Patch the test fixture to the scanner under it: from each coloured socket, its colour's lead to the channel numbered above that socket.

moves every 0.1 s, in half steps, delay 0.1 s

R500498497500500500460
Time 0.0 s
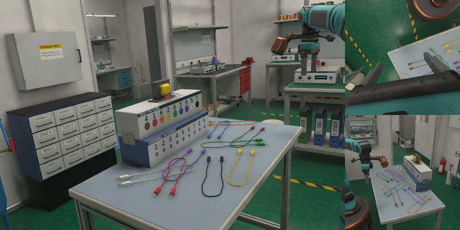C515 R645549549500600500431500427110

R485502497503502502460
R460512498507502507460
R423524497514506512460
R391534499519508518462
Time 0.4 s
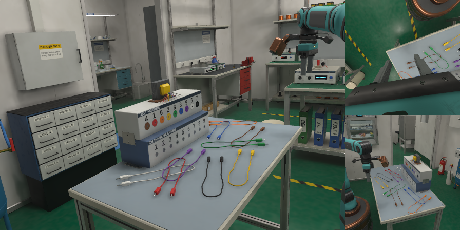C515 R643550550498600501431500428062

R369540498524510522500
R358542500526510526500
R351540500526510526500
R351538500529510525500
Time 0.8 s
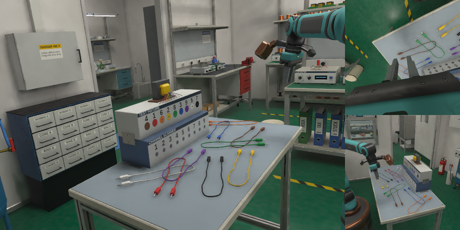C515 R618559550486598516426500432024

R351538500529510525500
R352542498529512525500
R355548500527512524500
R358556500528510522500
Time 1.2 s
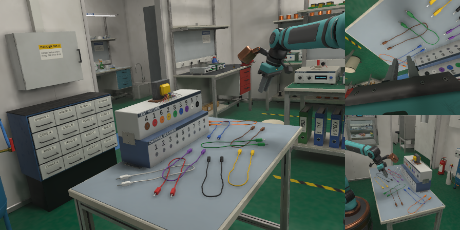C515 R595565550475592531422500437024

R368558500527508521500
R381556499524508517500
R405548499520506514500
R430536499516506512500
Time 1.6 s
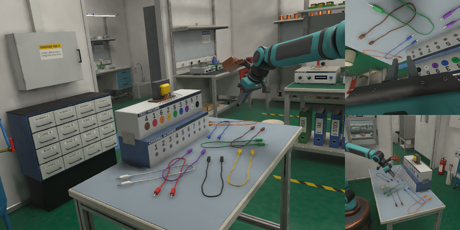C515 R569577551467581548418501442024

R455522498
hold
R492502497
hold
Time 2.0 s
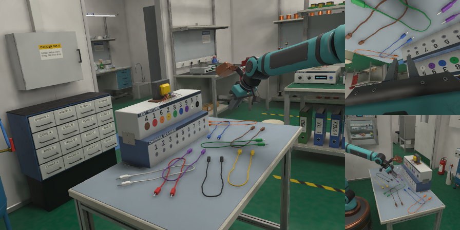C515 R561581551465577553417500444024

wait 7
R502496497
hold
hold
hold
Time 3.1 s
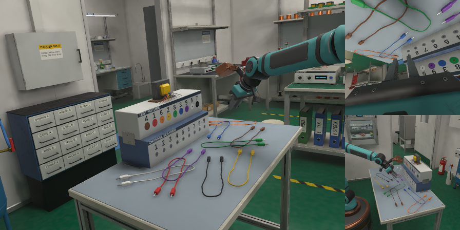C515 R561581550464577553417500444024

R502496501502498501500
R502496518500490500500
R501500540500480500500
R500514573497466498500
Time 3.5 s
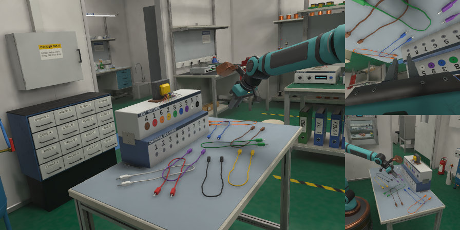C515 R562580552463577552419500441024

R497528598497454498500
R491538616495448497500
R482540622497448498500
R472538622497452498500
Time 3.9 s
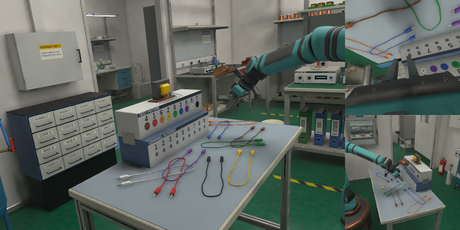C515 R560586570452579538438500421024

R463536621500454497500
R455534620500458497500
R447532620500460497500
R444534617498462499500
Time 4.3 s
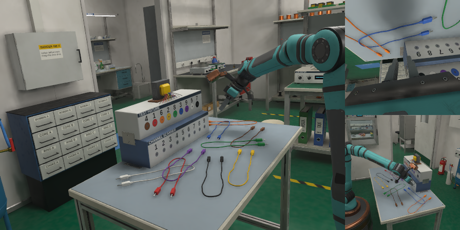C515 R554593592445580522462500407024

R444536614500464497500
R448542601500470497500
R457546582501474498500
R471544555500482500500
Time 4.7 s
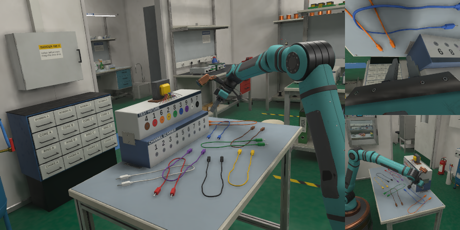C515 R544600612443582509483500401024

R484540530
R492524511
hold
hold
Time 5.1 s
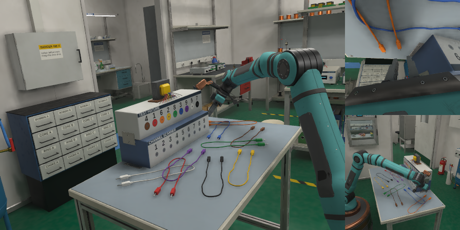C515 R541607618442582506489500401024

R501498498
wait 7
R500494497
hold
hold
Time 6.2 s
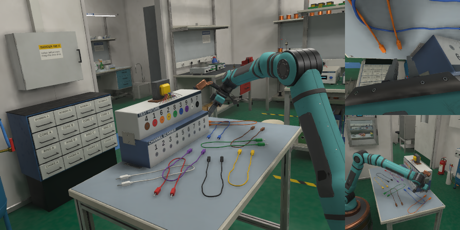C515 R541607618442582506489500401024

hold
R496512499503502517500
R492528501505504531500
R492546504505504535500
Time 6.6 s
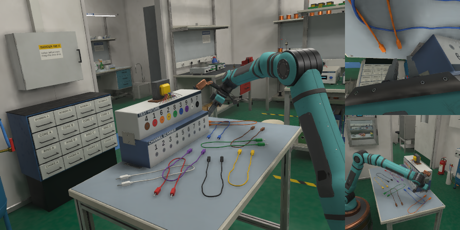C515 R540607618442581506489500401024

R492554504505504528500
R494552501505502518500
R498540499
R500520497
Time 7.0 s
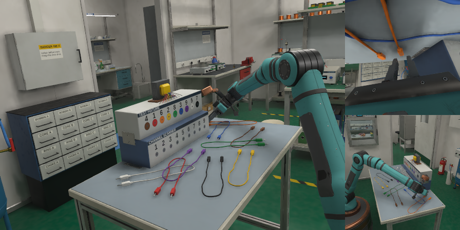C515 R539616619428569510487500401024

hold
R500500497
R501498498500502500476
hold
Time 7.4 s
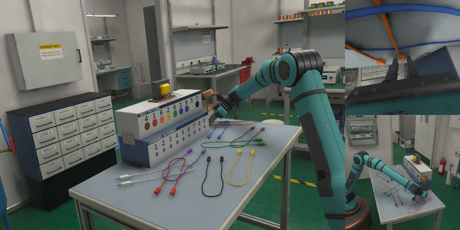C515 R539620619426567510486501401024

hold
hold
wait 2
R500470497
R500438497
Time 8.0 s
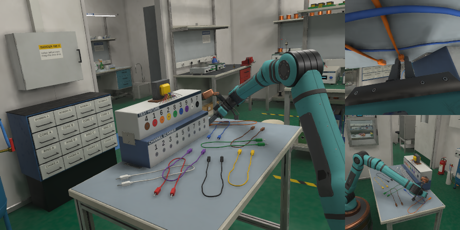C515 R539620619427567511486500401012

R502396497500504500500
R504366498500506500500
R504348498500508500500
R503342500500510500500
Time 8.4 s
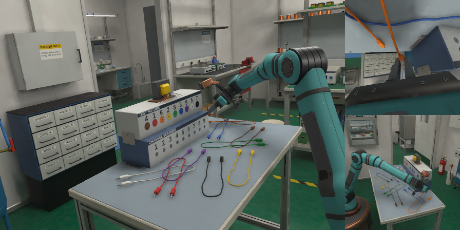C515 R539602620427567513483500401012

R503340500500512500500
R503342500502512501500
R504340498502514501500
R505340496502514501500
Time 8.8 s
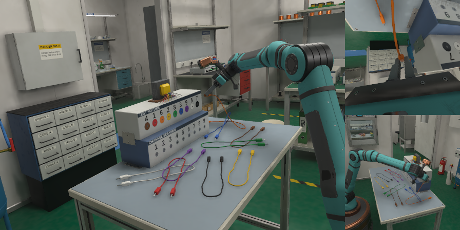C515 R540574620428567518476500403012

R505340496500514500500
R506344495500514500500
R506352495502514501500
R506366495502514501500
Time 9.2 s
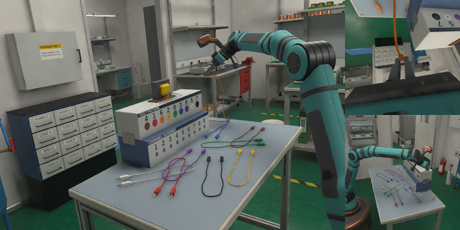C515 R541550620430567523469500405012

R505394493502512501500
R503422495500510500500
R501456496
R500478497
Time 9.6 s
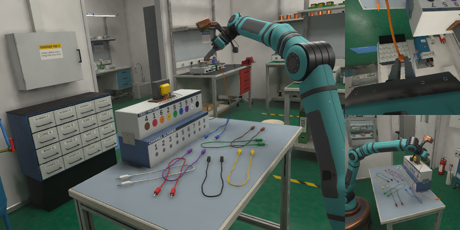C515 R542529619432567529461500408012

hold
hold
hold
hold
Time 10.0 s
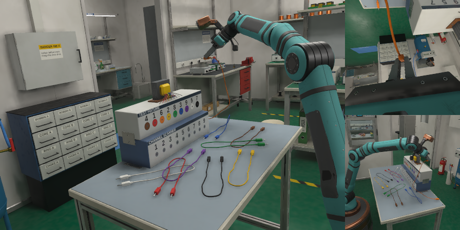C515 R542527619432567529461500408012

hold
hold
hold
hold
hold
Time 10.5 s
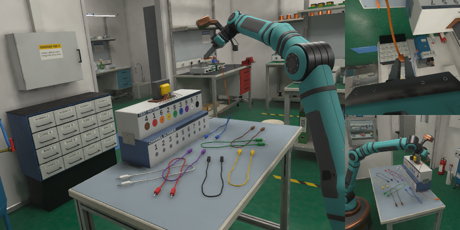C515 R542527619432567529461500408012

R516500477
R534506455
R557516423
R569528402
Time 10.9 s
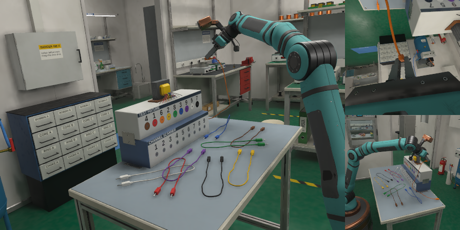C515 R543528618432567529461500408012

R573544390
R569554385
R564564381
R559570382
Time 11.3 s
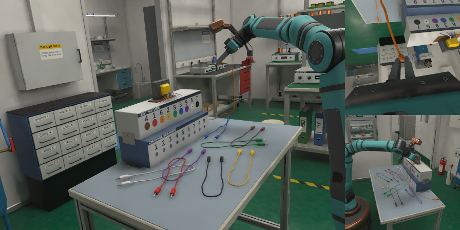C515 R556535599431566529461500408012

R553576380
R546580383
R539584383498502499500
R529588386
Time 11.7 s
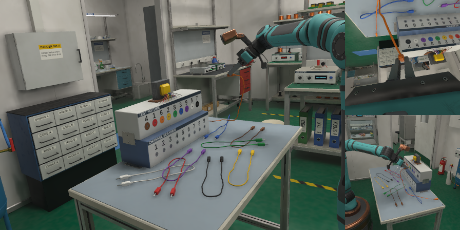C515 R566549578431567529461500408012

R512594389501504498500
R488596396501506498500
R448588417498510499500
R413578439498512499500
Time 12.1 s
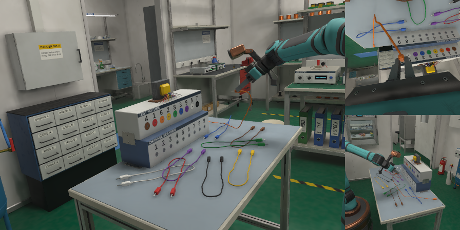C515 R569564561432566531459501409012

R385566458498514499500
R375560466500516500500
R374564470502516501500
R379572473502514501500
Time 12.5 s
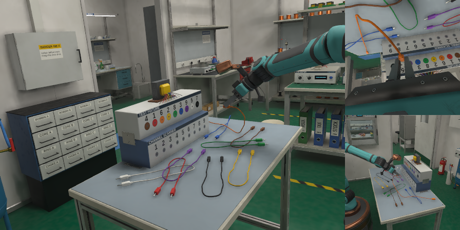C515 R551579550436568536451500413012

R386586481502512501500
R396596488499510502500
R410596500499508502500
R424590507499506502500
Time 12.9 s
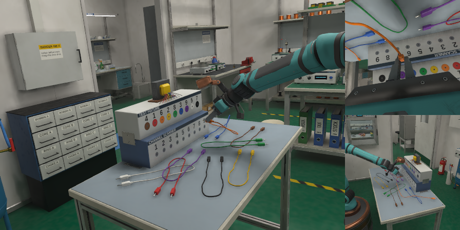C515 R530594546439567542444501417012

R445572512
R463554511
R483528507
R493510503
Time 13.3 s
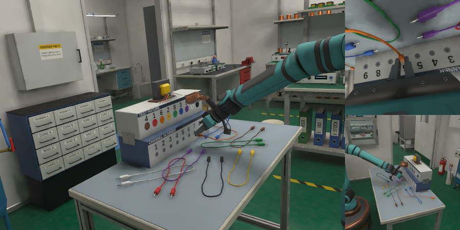C515 R519609548440567543441500419012

hold
hold
hold
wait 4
R494496505501502498500
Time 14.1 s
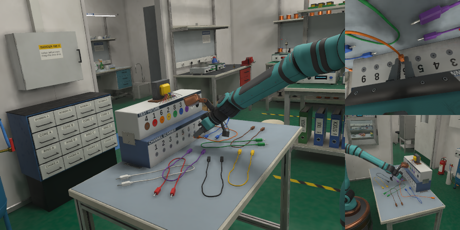C515 R518610548440567543442500419012

R486496512
R481496516
R482498515502500501500
R483496510
